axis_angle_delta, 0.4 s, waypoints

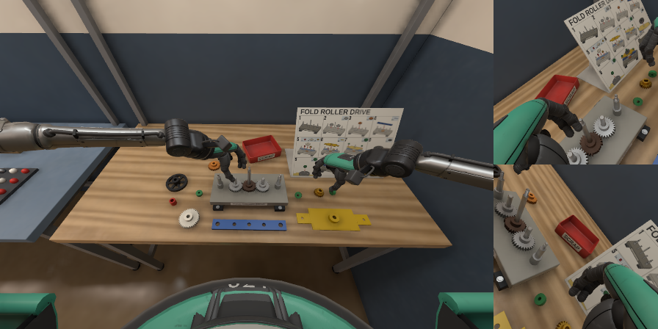R 408 -256 164, -1 0 -100, 89 46 0, 46, tips 15 16 124, 24 77 126, 6 77 125, -10 40 66, -22 39 60. L 420 32 198, -17 -29 -94, -90 44 2, 46, tips 15 -16 125, 23 -77 126, 6 -78 125, -10 -41 66, -21 -39 59. Base. Head 0 47. Camera 89 0 605, 66 0 -75, 0 -100 0

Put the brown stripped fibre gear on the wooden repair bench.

right position: 2.5 -4.0 3.3; rotation: -0.08 0.00 1.00 7.5; gripper: 4.6; thumb: 0.0 0.0 0.0; index: 0.0 0.0 0.0; middle: 0.0 0.0 0.0; ring: 0.0 0.0 0.0; little: 0.0 0.0 0.0
left position: 4.6 -3.8 -0.2; rotation: -0.63 0.16 -0.76 8.2; gripper: 4.6; thumb: 0.0 0.0 0.0; little: 0.0 0.0 0.0
base: 0.0 0.0 0.0
head: 0.0 -0.1
